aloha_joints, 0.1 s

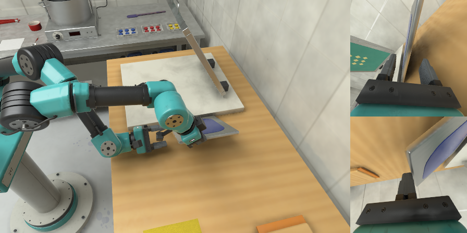R joints -6 59 43 -20 49 2, 917 -244 167, 51 9 -86, -13 99 3, 0. L joints -34 72 70 47 -65 77, 791 -152 84, 99 13 0, 8 -55 -83, 55. Camera 798 -705 784, 5 68 -73, 100 -8 0
[-0.599, 1.257, 1.228, 0.816, -1.139, 1.350, 0.59, -0.100, 1.036, 0.755, -0.345, 0.854, 0.039, 0.00]

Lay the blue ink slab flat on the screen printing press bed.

[-0.598, 1.255, 1.230, 0.815, -1.138, 1.351, 0.59, -0.105, 1.042, 0.750, -0.326, 0.852, 0.040, 0.00]
